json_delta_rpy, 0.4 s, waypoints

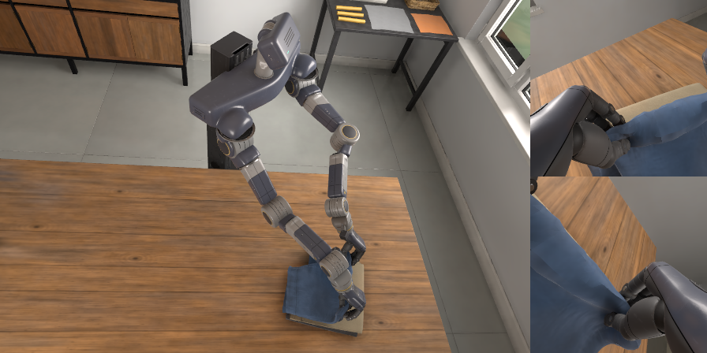R 702 -359 869, 10 -34 -94, 90 43 -6, 2, tips 18 36 126, 22 54 127, 3 52 126, -11 44 120, -28 48 110. L 630 -202 870, 15 -43 -89, -90 -43 6, 5, tips 13 -36 124, 21 -56 127, 0 -54 126, -13 -50 122, -28 -88 110. Base. Camera 549 -853 2044, -27 53 -81, 80 58 12

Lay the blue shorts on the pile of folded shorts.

{"right": {"position": {"x": 14.7, "y": 7.2, "z": -14.4}, "rotation": {"roll": -1.2, "pitch": 1.3, "yaw": -0.4}, "grip": 0.00, "thumb": {"thumb_x": 3.7, "thumb_y": 48.0, "thumb_z": -28.0}, "index": {"index_x": -3.8, "index_y": -30.2, "index_z": -15.4}, "middle": {"middle_x": 2.5, "middle_y": -14.9, "middle_z": -7.7}, "ring": {"ring_x": 0.6, "ring_y": -1.9, "ring_z": -1.0}, "little": {"little_x": 0.1, "little_y": 0.8, "little_z": 0.0}}, "left": {"position": {"x": 14.9, "y": 7.7, "z": -14.9}, "rotation": {"roll": -1.0, "pitch": 1.4, "yaw": -0.5}, "grip": 0.00, "thumb": {"thumb_x": 8.2, "thumb_y": -42.6, "thumb_z": -24.7}, "index": {"index_x": -2.4, "index_y": 27.8, "index_z": -13.8}, "middle": {"middle_x": 4.1, "middle_y": 14.5, "middle_z": -7.8}, "ring": {"ring_x": 1.1, "ring_y": 5.3, "ring_z": -2.7}, "little": {"little_x": 0.8, "little_y": 0.9, "little_z": 0.0}}, "base": {"forward": 0.1, "left": 0.0, "turn_left": 0.0}}
